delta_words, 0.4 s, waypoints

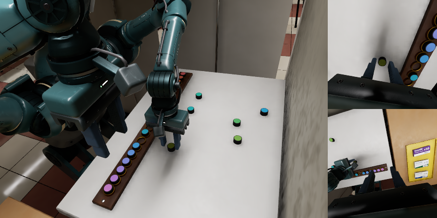R -117 252 249, 0 100 0, -40 0 -92, 44. L -43 504 451, -1 100 -1, -92 0 40, 34. Base. Camera 532, -8 63 77, 99 12 0

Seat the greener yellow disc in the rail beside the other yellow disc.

R up 1 tipaway 0 L right 1 down 7 away 1 tipnear 1 close 1 B499500500
